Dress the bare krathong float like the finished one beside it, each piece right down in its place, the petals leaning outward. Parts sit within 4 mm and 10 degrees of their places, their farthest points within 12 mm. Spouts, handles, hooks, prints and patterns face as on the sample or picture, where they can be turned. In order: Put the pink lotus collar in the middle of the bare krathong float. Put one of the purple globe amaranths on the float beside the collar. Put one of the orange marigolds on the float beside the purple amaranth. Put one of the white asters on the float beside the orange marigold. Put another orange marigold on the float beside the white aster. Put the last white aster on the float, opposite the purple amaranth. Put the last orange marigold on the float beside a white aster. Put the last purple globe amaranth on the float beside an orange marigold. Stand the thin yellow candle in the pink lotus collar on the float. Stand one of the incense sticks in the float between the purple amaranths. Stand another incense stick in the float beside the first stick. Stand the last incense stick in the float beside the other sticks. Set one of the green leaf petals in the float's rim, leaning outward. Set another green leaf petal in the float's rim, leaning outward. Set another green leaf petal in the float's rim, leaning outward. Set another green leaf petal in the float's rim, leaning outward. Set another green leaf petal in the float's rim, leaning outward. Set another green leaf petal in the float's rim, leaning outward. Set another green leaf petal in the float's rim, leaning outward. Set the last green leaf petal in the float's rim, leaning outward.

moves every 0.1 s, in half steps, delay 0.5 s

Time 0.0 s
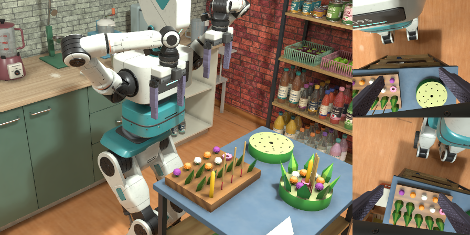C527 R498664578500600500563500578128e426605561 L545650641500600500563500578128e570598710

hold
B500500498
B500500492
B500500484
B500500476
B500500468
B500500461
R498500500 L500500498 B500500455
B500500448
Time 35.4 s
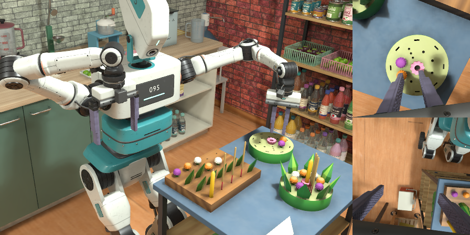C527 R459664532500600500574500567128e386614534 L605701616500600500405500532035e584639689

L388506429500590502500e500474420
L390512428500582502500e496480411
L390518430498572502500e491486406
L402526438498548502500e489492413
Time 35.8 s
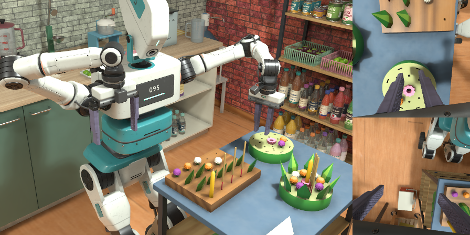C527 R459664532500600500574500567128e386614534 L581698602501600500438500578035e585633678

L420536447498522502500e486498421
L448538464498508502500
L476534482
L493522493
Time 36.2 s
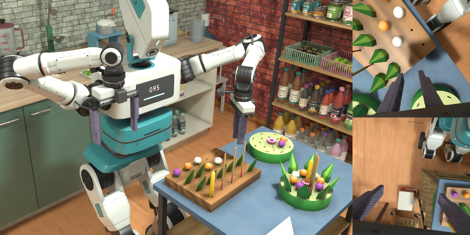C527 R459664532500600500574500567128e386614534 L557701586501600501492499600035e584628658

hold
hold
L500506500
L500516500
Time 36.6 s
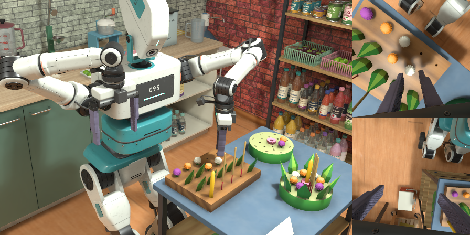C527 R459664532500600500574500567128e386614534 L547708580500600501498499600035e582629646

L500528500
L500534500
L500528500
L500518500
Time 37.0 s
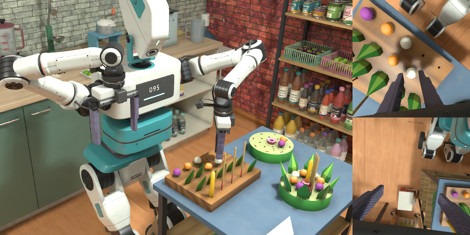C527 R459664532500600500574500567128e386614534 L547710580500600500498500600035e582629645

L502510500
hold
L500500500
hold
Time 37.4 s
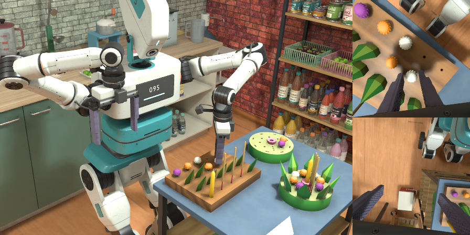C527 R459664532500600500574500567128e386614534 L547716580500600500498500600035e583632644

L500498500500500500497
L500500500500500500496
L500500500
hold
L500500500500500500497
hold
L500496500500500500497
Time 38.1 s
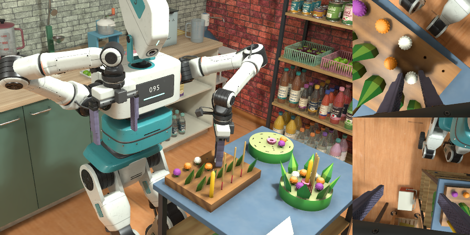C527 R459664532500600500574500567128e386614534 L547717580500600500498500600035e583633644

L500480500
L500462500
L502446502
L509438506e494470520
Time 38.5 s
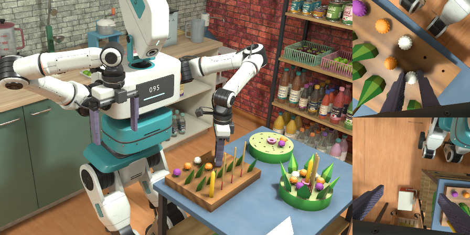C527 R459664532500600500574500567128e386614534 L547717580500600500498500600028e583633644

L533440524
L562448545500504500500
L586464562500518500500
L602476573500532500500
